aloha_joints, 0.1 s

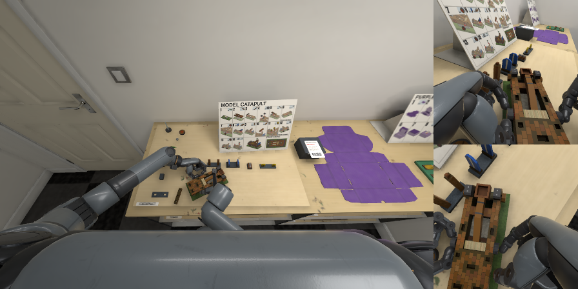R joints -16 11 -57 108 -13 -74 145, 320 51 66, 19 72 -67, 14 -70 -70, 14, tips 17 25 124, 25 67 125, 6 44 75, -13 40 67. L joints 16 39 -44 85 94 -51 -23, 419 84 41, -49 -44 -75, -69 72 4, 6, tips 16 -29 108, 25 -59 109, 6 -44 66, -13 -42 59. Torso joints 870. Base. Head 0 56. Camera 121 0 773, 56 0 -83, 0 -100 0
[0.271, 0.674, -0.764, 1.490, 1.648, -0.885, -0.409, 0.06, 0.016, -0.029, 0.108, 0.025, -0.059, 0.109, 0.006, -0.044, 0.066, -0.013, -0.042, 0.059, -0.279, 0.195, -1.004, 1.879, -0.219, -1.293, 2.535, 0.14, 0.017, 0.025, 0.124, 0.025, 0.067, 0.125, 0.006, 0.044, 0.075, -0.013, 0.040, 0.067, 0.870, 0.000, 0.000, 0.000, -0.001, 0.976]

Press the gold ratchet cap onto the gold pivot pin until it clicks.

[0.259, 0.679, -0.768, 1.511, 1.639, -0.876, -0.399, 0.00, 0.019, -0.037, 0.105, 0.025, -0.053, 0.107, 0.006, -0.045, 0.064, -0.013, -0.042, 0.058, -0.268, 0.185, -1.000, 1.867, -0.215, -1.294, 2.533, 0.14, 0.017, 0.025, 0.124, 0.025, 0.067, 0.125, 0.006, 0.044, 0.075, -0.013, 0.040, 0.066, 0.870, 0.000, 0.000, 0.000, -0.001, 0.975]
